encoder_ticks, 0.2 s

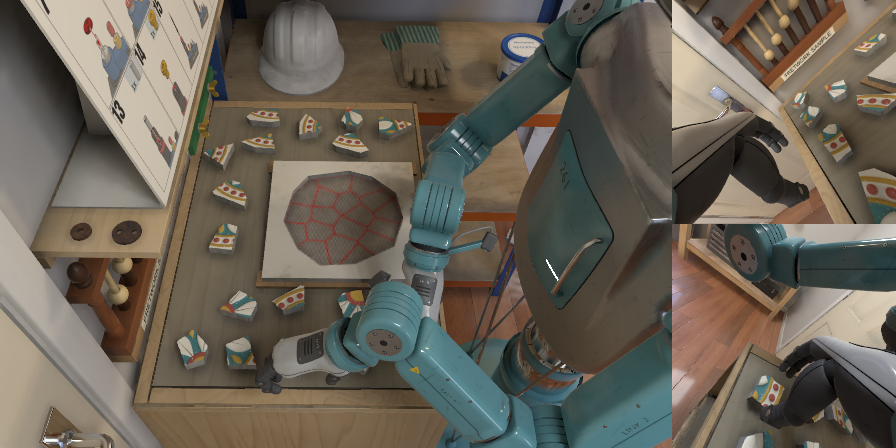R joints 38 4 -59 108 35 -82 0, 339 108 55, 0 0 -100, 30 95 0, 56, tips 15 11 125, 21 82 125, 4 82 125. L joints 31 14 -20 112 9 -96 24, 513 184 90, 0 0 -100, -100 -1 0, 62, tips 15 -9 124, 21 -85 125, 4 -86 125. Torso joints 362. Base. Camera 486 497 842, -3 -62 -79, -100 3 1
2482,2089,1375,3278,2443,1117,2046,56,15,11,125,21,82,125,4,82,125,2397,2210,1824,3320,2150,952,2321,62,15,-9,124,21,-85,125,4,-86,125,362,0,0,2048

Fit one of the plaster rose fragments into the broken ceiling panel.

2477,2092,1372,3272,2440,1128,2041,57,15,10,124,21,82,126,4,82,125,2397,2210,1824,3320,2150,952,2321,62,15,-8,124,21,-85,125,4,-86,125,362,0,0,2048
